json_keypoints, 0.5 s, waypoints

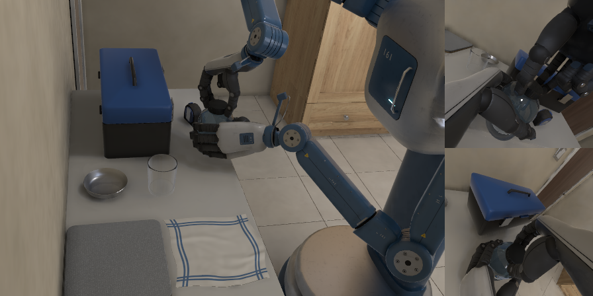R 612 -156 156, 0 -1 -100, 57 -82 1, 50, tips 22 25 177, 34 97 178, 9 96 177, -15 59 84, -31 58 76. L 618 -166 80, 29 -88 -38, -95 -31 -1, 104, tips 22 2 178, 30 -121 178, 6 -125 178, -18 -127 172, -39 -123 155. Camera 950 1039 864, -24 -79 -57, -97 22 11
{"right": {"points": [611.9, -155.2, 276.3, 591.7, -127.6, 156.1, 631.7, -185.0, 156.6], "thumb": [22.1, 25.5, 176.7], "index": [33.9, 97.5, 178.2], "middle": [8.7, 96.0, 177.5], "ring": [-14.6, 59.4, 83.8], "little": [-30.8, 57.7, 76.3]}, "left": {"points": [583.2, -60.3, 125.8, 559.3, -185.0, 79.7, 677.3, -146.4, 81.2], "thumb": [22.2, 2.4, 178.2], "index": [29.6, -121.1, 177.9], "middle": [5.6, -125.1, 178.0], "ring": [-18.1, -126.7, 172.5], "little": [-39.3, -123.1, 154.9]}}

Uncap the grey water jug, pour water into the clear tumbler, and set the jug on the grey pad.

{"right": {"points": [614.7, -154.7, 276.6, 591.0, -143.6, 156.7, 637.7, -166.5, 156.6], "thumb": [21.5, 61.6, 167.8], "index": [31.8, 79.0, 173.2], "middle": [8.4, 81.3, 172.3], "ring": [-14.4, 59.8, 82.5], "little": [-30.3, 58.1, 75.0]}, "left": {"points": [584.4, -59.7, 125.5, 567.1, -182.2, 80.0, 670.9, -148.4, 80.3], "thumb": [19.6, -38.3, 180.2], "index": [29.0, -95.3, 176.0], "middle": [5.6, -110.6, 176.0], "ring": [-17.8, -119.1, 172.4], "little": [-37.9, -118.1, 155.9]}}
